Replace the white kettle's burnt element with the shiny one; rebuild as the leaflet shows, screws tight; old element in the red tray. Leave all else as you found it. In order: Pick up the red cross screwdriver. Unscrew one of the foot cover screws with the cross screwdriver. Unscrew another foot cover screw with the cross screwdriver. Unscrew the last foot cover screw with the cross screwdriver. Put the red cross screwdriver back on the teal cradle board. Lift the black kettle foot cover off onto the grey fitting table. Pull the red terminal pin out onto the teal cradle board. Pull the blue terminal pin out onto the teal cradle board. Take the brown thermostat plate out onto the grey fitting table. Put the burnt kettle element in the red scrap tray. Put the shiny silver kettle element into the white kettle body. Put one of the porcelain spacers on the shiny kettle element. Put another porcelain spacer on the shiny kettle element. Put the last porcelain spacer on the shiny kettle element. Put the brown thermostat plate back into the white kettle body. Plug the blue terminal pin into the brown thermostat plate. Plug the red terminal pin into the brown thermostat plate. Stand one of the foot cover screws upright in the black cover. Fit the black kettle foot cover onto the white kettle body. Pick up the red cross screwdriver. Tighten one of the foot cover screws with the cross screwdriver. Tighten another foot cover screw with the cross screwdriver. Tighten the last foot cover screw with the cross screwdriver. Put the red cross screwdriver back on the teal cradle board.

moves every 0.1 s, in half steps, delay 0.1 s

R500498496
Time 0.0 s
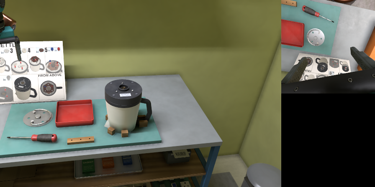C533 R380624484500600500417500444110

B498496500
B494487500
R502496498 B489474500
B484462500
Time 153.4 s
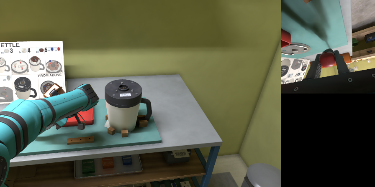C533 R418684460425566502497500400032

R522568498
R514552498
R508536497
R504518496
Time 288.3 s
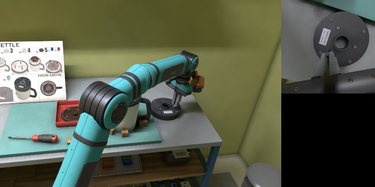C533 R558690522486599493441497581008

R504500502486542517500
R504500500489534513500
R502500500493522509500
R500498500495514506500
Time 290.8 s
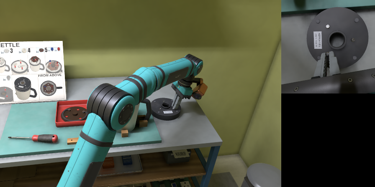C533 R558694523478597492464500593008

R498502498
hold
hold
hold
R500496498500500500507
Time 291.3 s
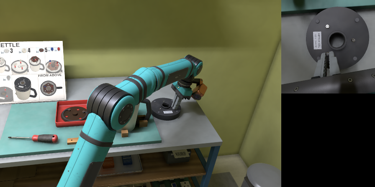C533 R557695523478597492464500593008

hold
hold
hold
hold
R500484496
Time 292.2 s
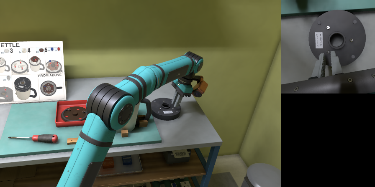C533 R557689523479597492463500593016

R490458501505448492535
R481478504509418489500
R473488505513396487500
R469496509517380488500
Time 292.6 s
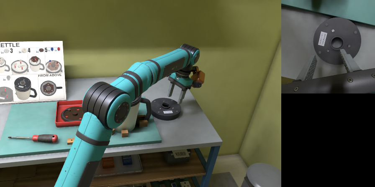C533 R555683524488599489428499569061

R467496510519376490500
R469500511519382492500
R471504511517396496500
R477516506514424498500
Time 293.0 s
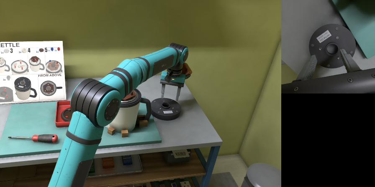C533 R549683526499600496400499506061

R485526504510452499500
R492528501506476499500
R496524500502488500500
R498514498502496500500
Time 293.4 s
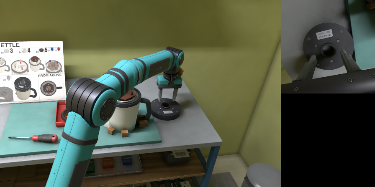C533 R547688527500600500401500483061

hold
hold
hold
R498504498
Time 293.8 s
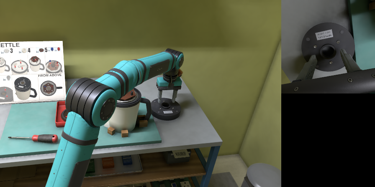C533 R547689527500600500401500483061

R498512498
R498522498
R500528498
R500524498
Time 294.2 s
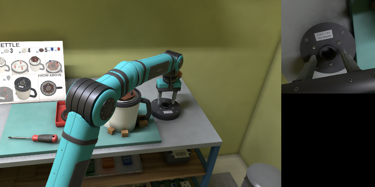C533 R547692527500600500401500483061

R500518498
hold
hold
hold
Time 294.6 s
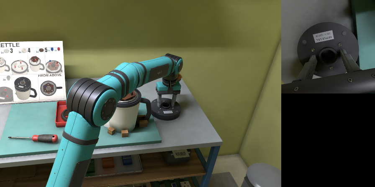C533 R547695527500600500401500483061

R498496498500500500460
R498496498500500500460
R500496498500500500460
R500498498500500500490
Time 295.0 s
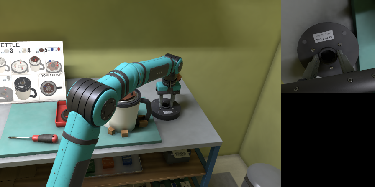C533 R547695527500600500401500483045

R500496496500500500490
R498484496500500500490
R498470496
R498446498
R496426496
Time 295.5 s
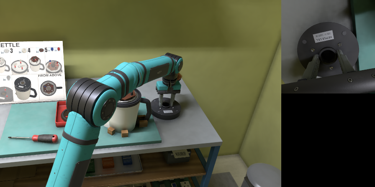C533 R547693527500600500401500483045

R491406493
R483394486
R476384481
R470378477500498500500
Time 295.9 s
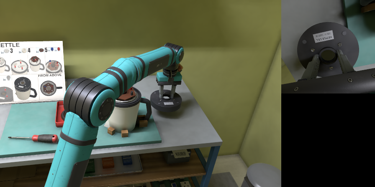C533 R545677526500600500401500483045

R468374476
R468372476
R467372474
R463374470
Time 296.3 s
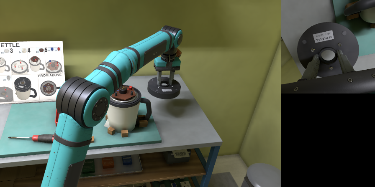C533 R541659522500600500402500482045

R452386465
R440398455500498500500
R422422443
R409446434
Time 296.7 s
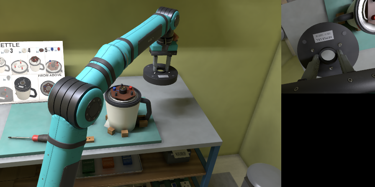C533 R533639517500600500402500482045

R399470429
R396486424
R394494424500498502500
R394496424
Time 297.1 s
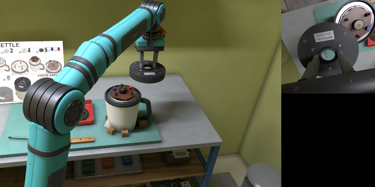C533 R517632506501600500402501481045

R403498431
R418502441
R440510457
R459520469
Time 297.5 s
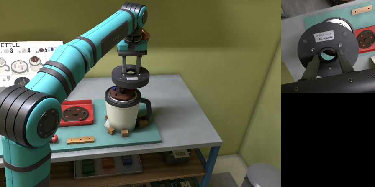C533 R500633494500600500402500481045

R478522481500500500500
R489520491
hold
hold
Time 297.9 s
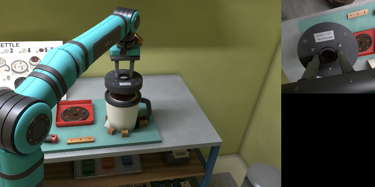C533 R494637490500600500402500480045

R498498496
hold
hold
R500498498
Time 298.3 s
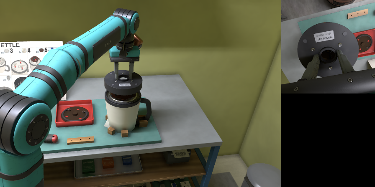C533 R494637490500600500402500480045

hold
hold
R500498498
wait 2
R500506496500498500500
R500516496
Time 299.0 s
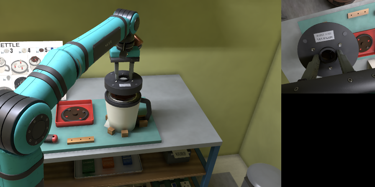C533 R494638490500600500402500480045

R500532498500496500500
R498542498500496500500
R498540498500496500500
R498532498500496500500
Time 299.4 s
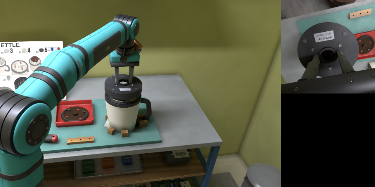C533 R494645491500600500402500478045

R500520498
R500516498
R500512498
R500510496
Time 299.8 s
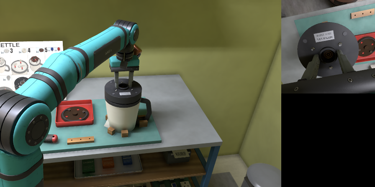C533 R494648491500600500403500477045

hold
hold
hold
R498502498500500500516
hold
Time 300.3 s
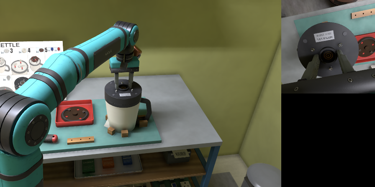C533 R494649490500600500403500477045

hold
R500498498
R500496498
R500486498
R498472496502500500494
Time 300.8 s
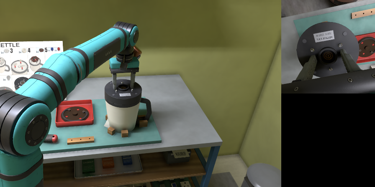C533 R494649491500600500403500477061

R493454493502498500500
R485442488504494500500
R468448482506484503500
R452460475510476505500
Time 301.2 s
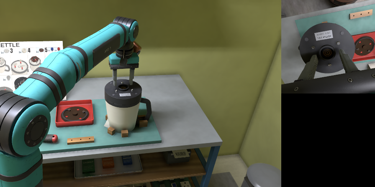C533 R493643490500600501403500476055

R435472465513468507500
R424478460517464508500
R418486457517460510500
R418496459517458510500
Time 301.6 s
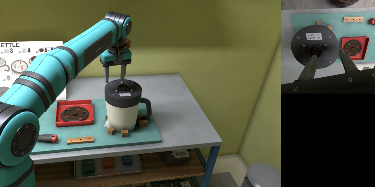C533 R482638485495600509410499457055

R424510460515458512500
R426522462515460514500
R429538464512460515500
R431548464512460517500
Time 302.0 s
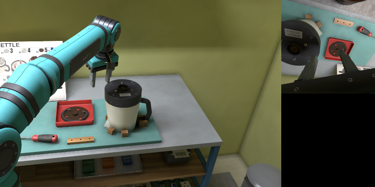C533 R470639479487598514422499438055

R435560465510458519500
R437564465510458519500
R439568467510458519500
R439568467510460519500
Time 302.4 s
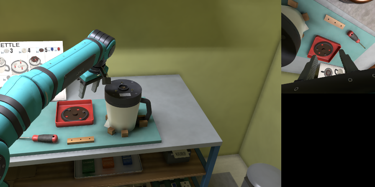C533 R458649473473595516440496420055

R439568465508460519500
R439568465508460519500
R439568465510460519500
R441566465510460519500
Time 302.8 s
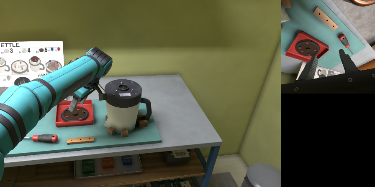C533 R448661468460591512461495408055

R445564466508462517500
R449558468508464515500
R457550473507470513500
R464538478505476511500
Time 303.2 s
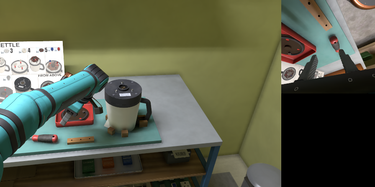C533 R438673462448585507484498401055

R476526483503482508500
R485516488501488506500
R493508493
R496502496
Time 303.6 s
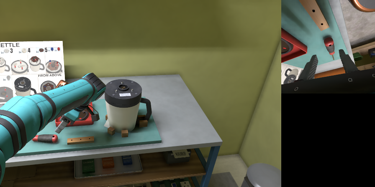C533 R433679460443582502496500400055

hold
hold
hold
hold
R492502497502500504497
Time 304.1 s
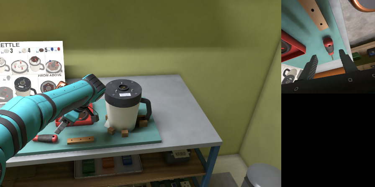C533 R433679459443582501497500400055

R480506496501500508500
R462518496502502518500
R450528497501504524500
R452540497501504524500
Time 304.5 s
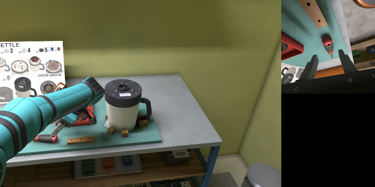C533 R427682459436577503496500400052

R462548496502502518500
R478554496501502512500
R490554497
R498544498
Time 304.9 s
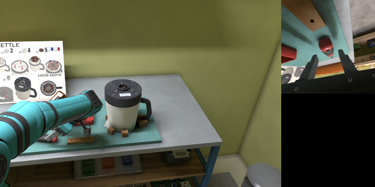C533 R422691459429571504495500400052

R500530498
hold
hold
hold
